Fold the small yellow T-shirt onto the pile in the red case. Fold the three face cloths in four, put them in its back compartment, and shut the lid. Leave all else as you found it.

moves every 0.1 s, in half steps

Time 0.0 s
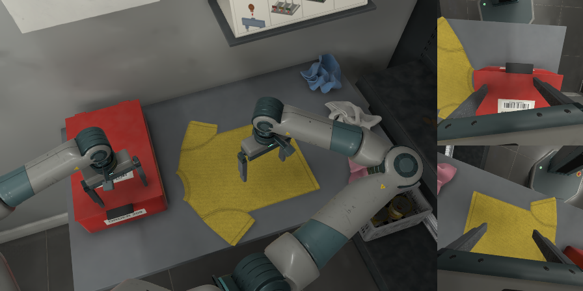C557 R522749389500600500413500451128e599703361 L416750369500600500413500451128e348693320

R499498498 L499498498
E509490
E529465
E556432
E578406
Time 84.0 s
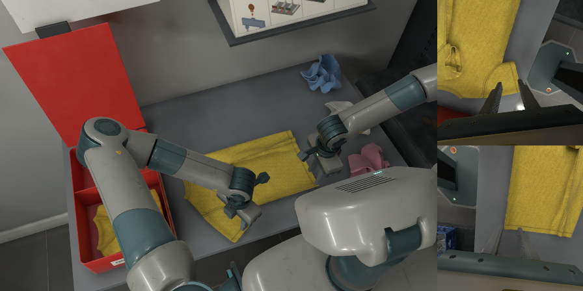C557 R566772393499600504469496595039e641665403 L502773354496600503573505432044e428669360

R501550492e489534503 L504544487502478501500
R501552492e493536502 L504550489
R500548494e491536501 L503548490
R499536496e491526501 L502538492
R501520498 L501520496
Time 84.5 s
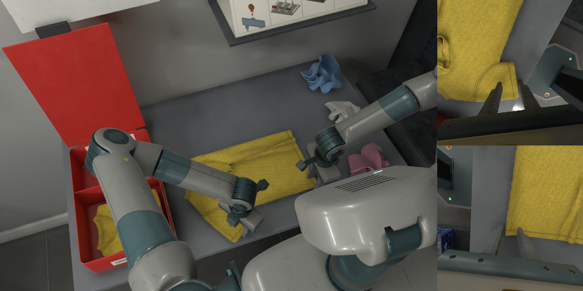C557 R566782392499600505469495595039e639672404 L503782353496600503578505437044e429678359

R501508498
hold
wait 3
R499500497 L499502497
R499502497 L499504497
R499504497 L499506497
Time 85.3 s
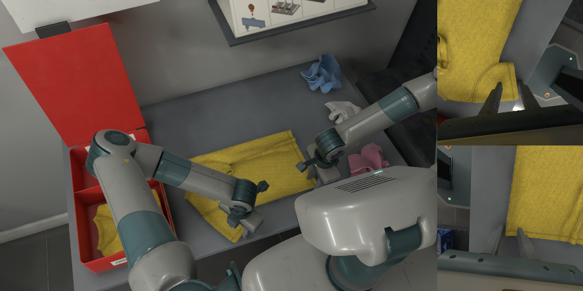C557 R566783392498600505469495595039e638673404 L503783353496600503577505437044e430680359

R498506499 L500506500
R499506497 L500506500
R499506497
hold
hold
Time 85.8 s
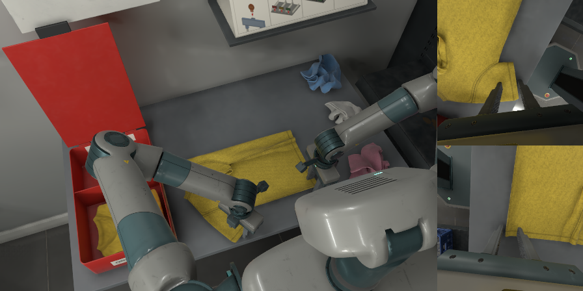C557 R566784392499600505469495595039e638673404 L503784353496600503577505437044e429680359

hold
R498504499500500500495 L498504499502500501494
R497504501 L497504501
R497504503502500501490 L495502503502500501491
R499502504 L492502504500500500490
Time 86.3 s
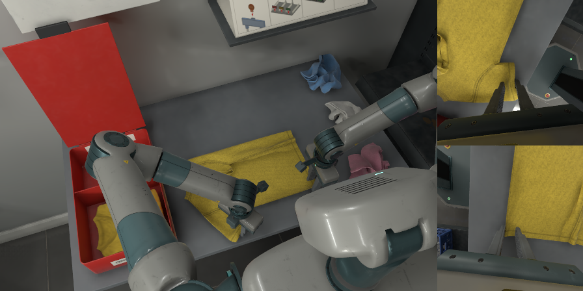C557 R566784392499600505469495595028e638673404 L502784353496600503577505437028e429680359

R499502504500500500494 L493504502500500500494
L493504502
R499504504498500499494 L495504503500500500494
R498504506 L492502504
R499504504500500500494 L495504503500498500494
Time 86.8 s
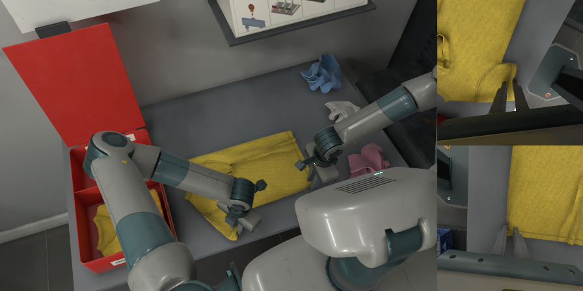C557 R566784394498600505469495595011e638673404 L501784354496600503577505437012e428680358

R498504506 L493504502
R499504502500500500497 L495504503500500500496
R499504504 L492504504500500500500
R499504504 L493504502
L492504504
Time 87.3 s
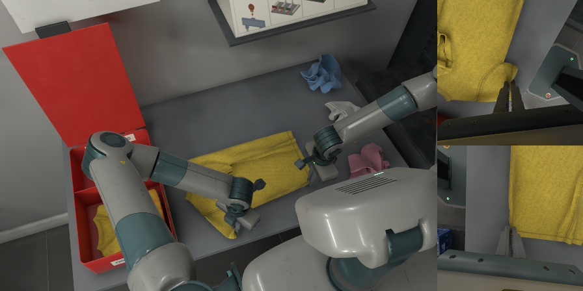C557 R565784394498600505469495595006e638673404 L501784354496600503578505437006e428679358

R499504504 L492504504
R499504504500500500495
hold
L495504503502500501495
hold
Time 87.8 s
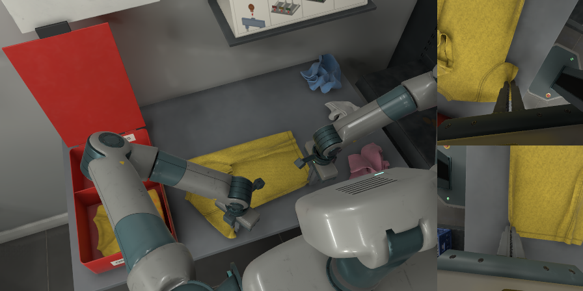C557 R565784395498600505469495595003e638673404 L500784355496600503578505437003e427679358

L496504501
hold
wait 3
R500498500498500499500 L497490501498504499500
R500490500496500499500 L497476503497506497500
R499480502494500498500 L498458506496512494500
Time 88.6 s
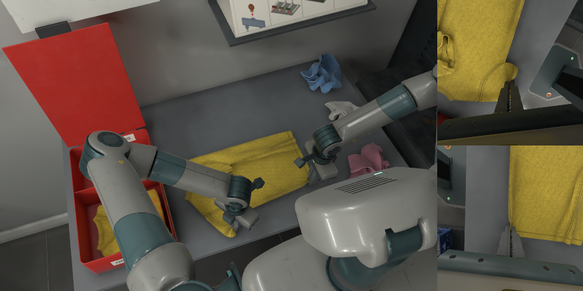C557 R565784395498600504469496595003e638672404 L500783355496600503577505436003e426678358

R499470502492500498500 L499444508494514494500
R499468504 L497436516496520494500e490432499
R498470506496500499500 L495434522497524497500
R494474511 L490438530498528499500
R493476515 L486442537500530500500
